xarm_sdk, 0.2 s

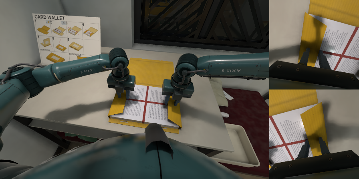R 428 -109 49, 1 0 -100, -2 -100 0, 32. L 434 114 45, 0 -1 -100, -2 -100 1, 30. Base. Head 9 49. Camera 105 12 488, 64 10 -76, 15 -99 0
right.set_servo_cartesian([427.5, -109.0, 48.7, -179.9, -0.5, -1.0])
right.set_gripper_position(247)
left.set_servo_cartesian([433.6, 114.4, 45.1, 179.3, -0.3, -1.1])
left.set_gripper_position(232)
base.move(0.0, 0.0, 0.0)
head.move(8.6, 49.4)

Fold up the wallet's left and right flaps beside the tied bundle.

right.set_servo_cartesian([426.4, -123.7, 62.9, -171.0, -3.0, -1.5])
right.set_gripper_position(325)
left.set_servo_cartesian([433.0, 126.8, 62.4, 171.2, -2.9, -0.3])
left.set_gripper_position(325)
base.move(0.0, 0.1, 0.0)
